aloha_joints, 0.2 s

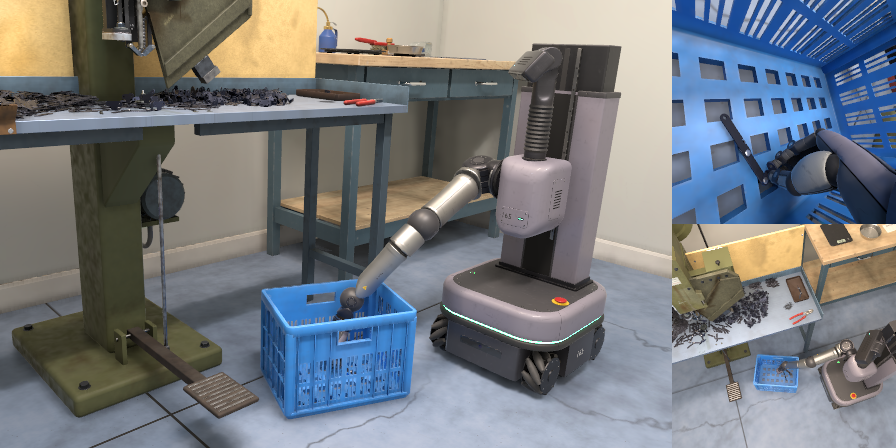R joints 70 -2 -36 43 -105 22 123, 530 -276 30, -33 -16 -93, 94 5 -34, 0, tips 13 35 104, 20 45 105, 5 44 105, -9 36 47. Torso joints 192. Camera 1643 817 903, -68 -68 -28, -72 69 4
[1.218, -0.034, -0.636, 0.751, -1.836, 0.391, 2.150, 0.00, 0.013, 0.035, 0.104, 0.020, 0.045, 0.105, 0.005, 0.044, 0.105, -0.009, 0.036, 0.047, 0.192]

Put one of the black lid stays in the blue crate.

[1.218, -0.031, -0.638, 0.747, -1.838, 0.395, 2.153, 0.00, 0.014, 0.046, 0.100, 0.018, 0.039, 0.102, 0.005, 0.039, 0.103, -0.009, 0.037, 0.047, 0.192]
